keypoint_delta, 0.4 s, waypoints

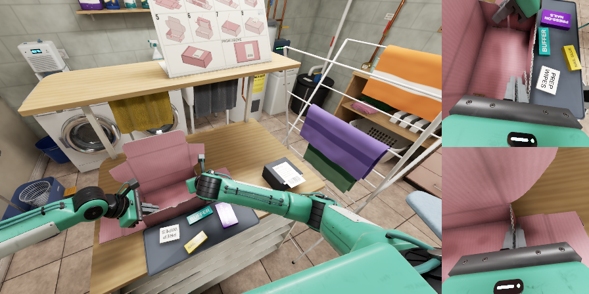R -101 599 455, -31 68 66, 90 0 43, 3. L -236 586 307, 53 78 32, 42 9 -90, 3. Base. Camera 636, 0 67 74, 100 0 0

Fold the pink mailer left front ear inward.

R500508500504500502496500498 L492476503501500495497500504 B500500500
